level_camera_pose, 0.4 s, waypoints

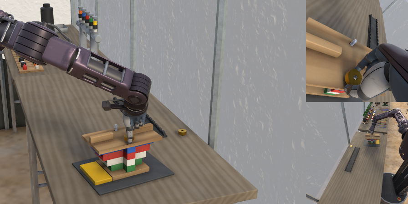R -55 551 1187, 0 100 1, -11 -1 99, 13, tips 13 22 104, 13 59 105, 5 36 62, -8 34 55, -18 32 50. Base. Camera 676, 1 35 94, 100 -2 0
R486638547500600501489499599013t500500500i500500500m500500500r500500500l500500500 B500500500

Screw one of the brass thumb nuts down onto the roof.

R486637547499600500486500599000t506541477i507461478m500500495r500500497l501501497
